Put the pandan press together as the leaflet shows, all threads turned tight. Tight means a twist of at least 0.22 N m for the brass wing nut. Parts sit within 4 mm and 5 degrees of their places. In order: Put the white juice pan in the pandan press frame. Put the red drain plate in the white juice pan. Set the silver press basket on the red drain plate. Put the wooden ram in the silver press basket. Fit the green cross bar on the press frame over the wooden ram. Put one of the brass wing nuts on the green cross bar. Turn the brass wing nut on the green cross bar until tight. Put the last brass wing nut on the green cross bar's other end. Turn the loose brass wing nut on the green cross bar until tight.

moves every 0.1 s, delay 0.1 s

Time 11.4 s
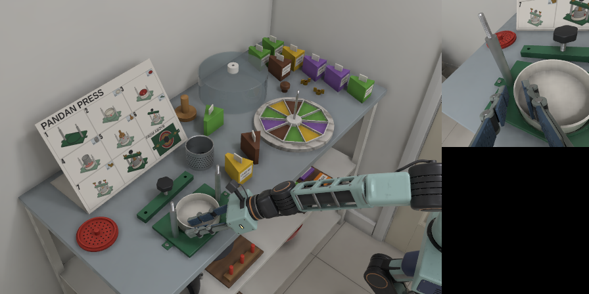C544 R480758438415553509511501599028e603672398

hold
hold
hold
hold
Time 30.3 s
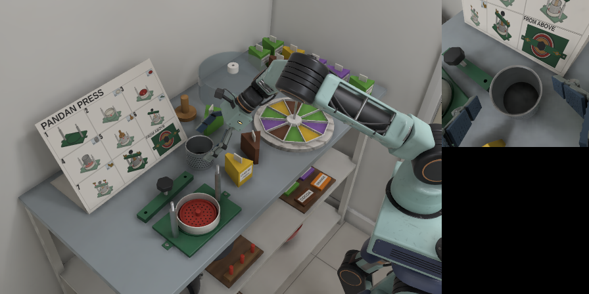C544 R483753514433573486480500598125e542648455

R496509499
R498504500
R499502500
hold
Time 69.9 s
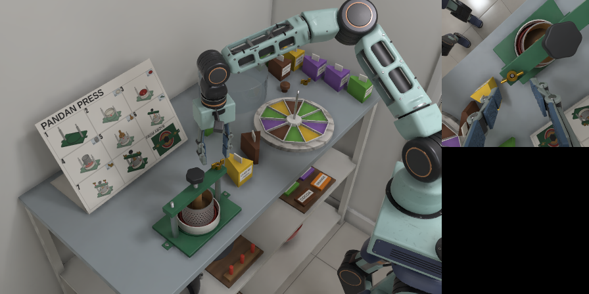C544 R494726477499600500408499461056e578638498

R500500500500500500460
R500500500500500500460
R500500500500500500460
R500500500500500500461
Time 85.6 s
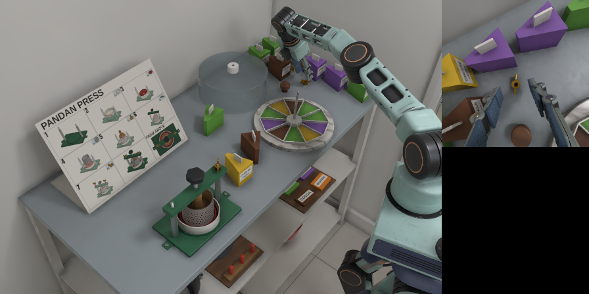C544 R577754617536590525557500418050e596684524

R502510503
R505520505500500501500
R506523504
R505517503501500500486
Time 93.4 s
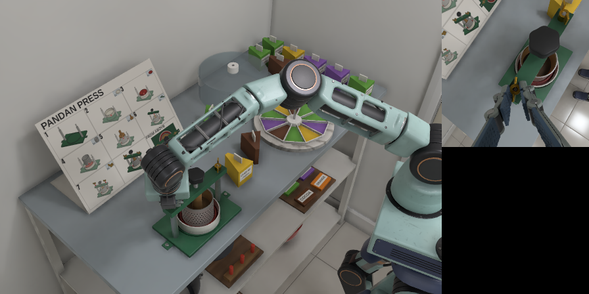C544 R467728436496590543600501508017e540654457

R500501500500500500519
hold
hold
R500500500
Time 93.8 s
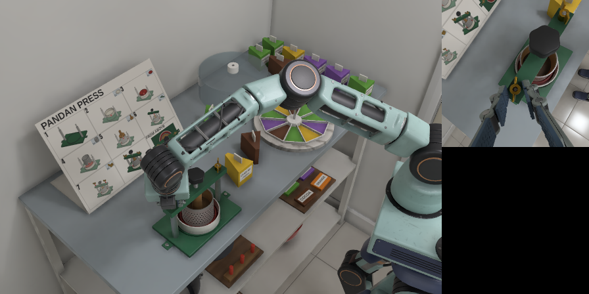C544 R467728436496590543600501508034e540654457

R500498500
R500489500
R500481500499501500464
R498481500495504501500e503496504
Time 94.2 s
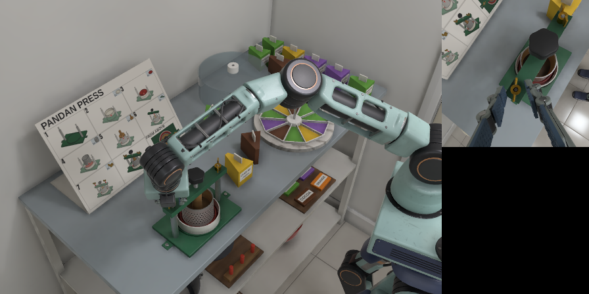C544 R467724436496590543600501507034e541652457

R496485502492507502500e504499510
R495492504489509503500
R494495505488511503500
R493498505487511502500
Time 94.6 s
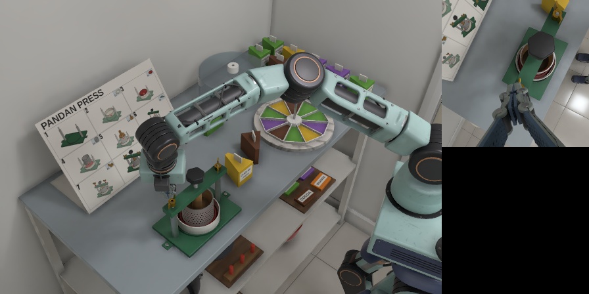C544 R465719437497595531600504496000e542652461

R492499505487511502500
R493499505487512501500
R493500505488512501500
R493503504488511500500
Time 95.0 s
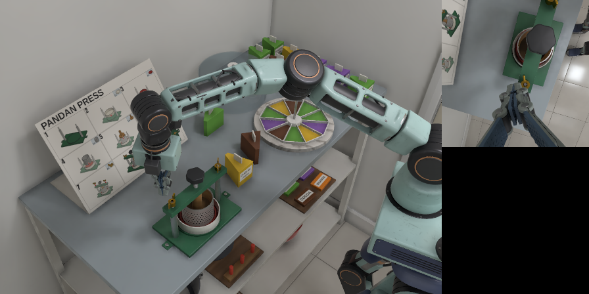C544 R462719439499599510597503475000e543655467

R495506504489510500500
R498513502494506500500
R500516500e500510508
R500513499
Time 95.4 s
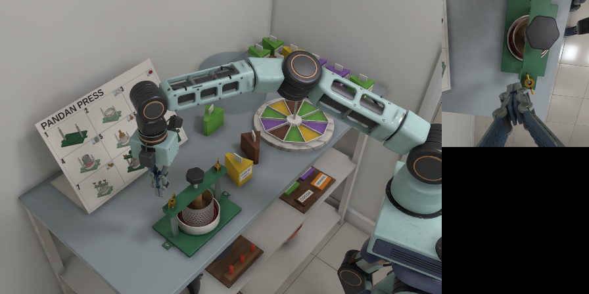C544 R461723441500600500594500466000e543657470

R500507500
hold
R500500500
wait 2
R505500511499499500500
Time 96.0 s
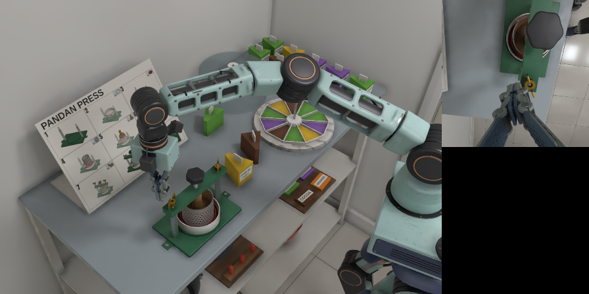C544 R461725440500600500594500466000e543660472

R510500520
R518500513500499501500
R525500498
R528500491500498500500
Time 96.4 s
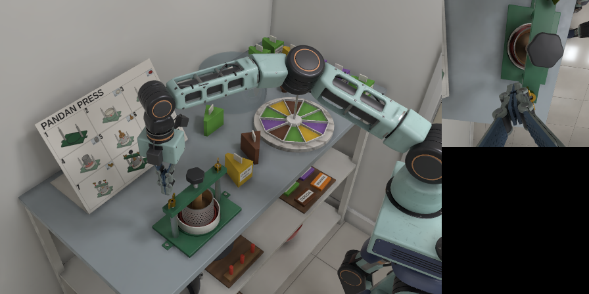C544 R465726446499600499594501467000e547657479

R526500489e511494513
R513500483500499499500
R498500476500499499500
R491500471499498499500
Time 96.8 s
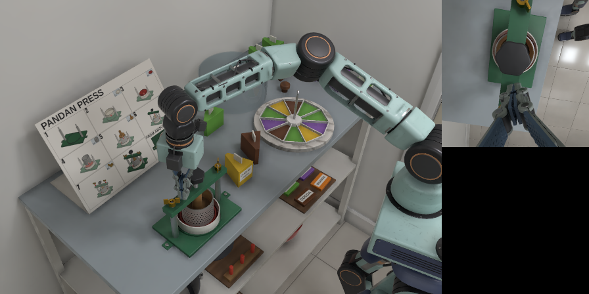C544 R475726441499600500595501469000e552654484

R489500474
R482500487500499500500
R475501501500499500500e486513482
R471501508500498500500e487515482
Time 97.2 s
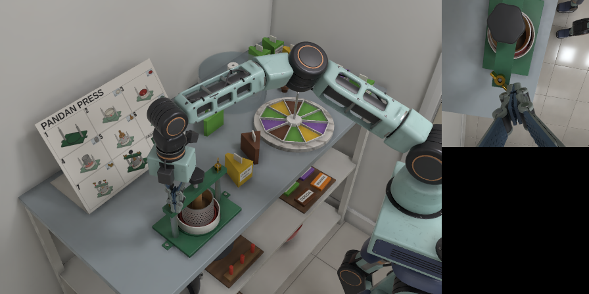C544 R469726431500600500596500471000e546655475

R473501511e488512482
R486500517500499501500e497506498
R500500524
R507500529500499501500
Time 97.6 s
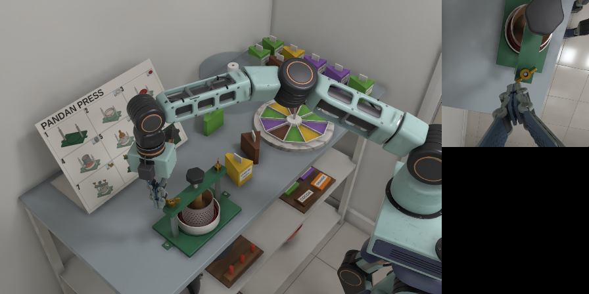C544 R460726435500600499596500473000e542661469

R510500527501498500500
R517500513
R525499499500499500500
R530499492500499500500e517490521
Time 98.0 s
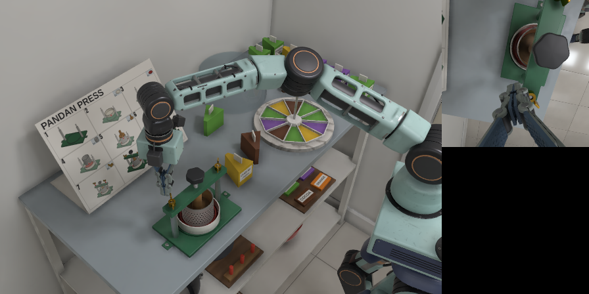C544 R464726446499600500597500475000e547658478

R528499490500498500500
R514500484
R501500477500499499500
R493501472500498499500
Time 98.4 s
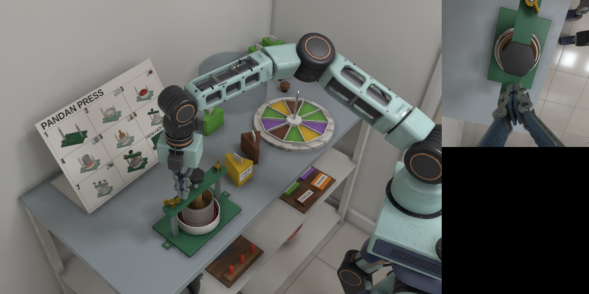C544 R474726441498600500597502477000e552654484

R490501472
R483500485e485511482
R475500499500499500500e485514482
R471501506
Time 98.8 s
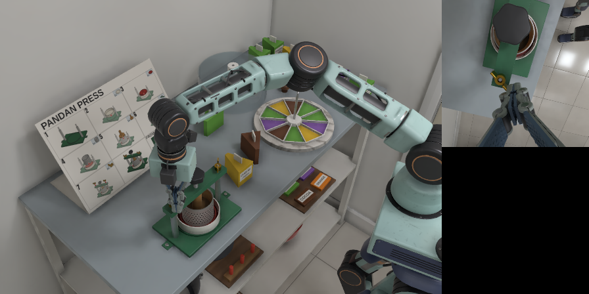C544 R469726431500600500598500479000e545658473

R473501508499498501500
R485501516
R498500524500499501500
R505500529501499501500
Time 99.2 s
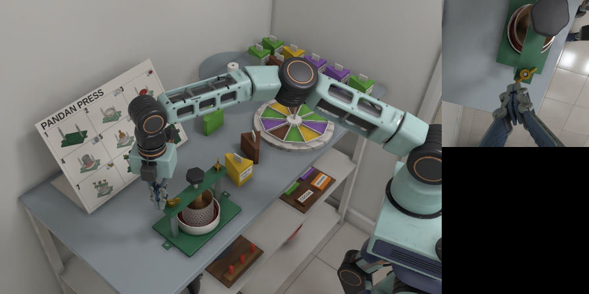C544 R460726435500600499598500481000e542660469

R508500528501499500500
R516500515500498500500
R524499501e515493523
R529499495500499500500
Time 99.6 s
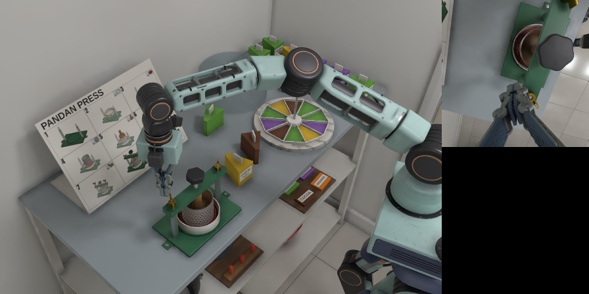C544 R464726445499600500598501483000e547658478

R528499492500499499500
R516500485500499499500
R502500476500498499500
R496501471
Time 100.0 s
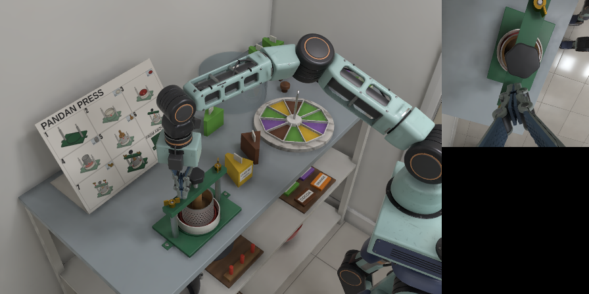C544 R474726442499600500599501484000e552655484

R493501473499499500500e488505484
R485500485500499500500e487509483
R475500497500499500500
R469500504500499500500
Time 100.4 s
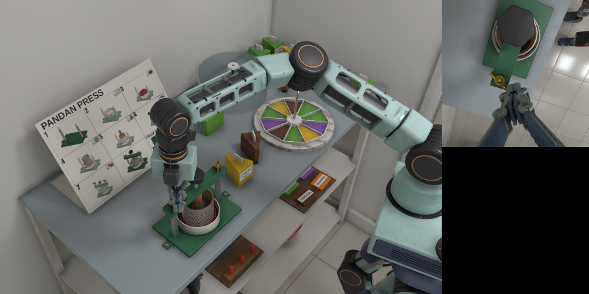C544 R471726431500600500599500486000e547656477

R471501507500498501500
R484501515
R497500523500499501500
R503499529500499501500
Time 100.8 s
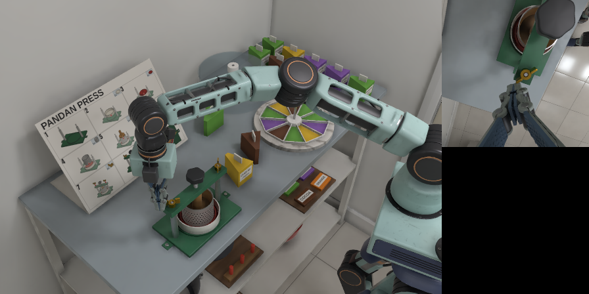C544 R460727434500600500599500489000e542660469

R506499528500499500500e509500519
R515500516500499500500e512497522
R524501504500498500500e516492524
R530500498e517489523
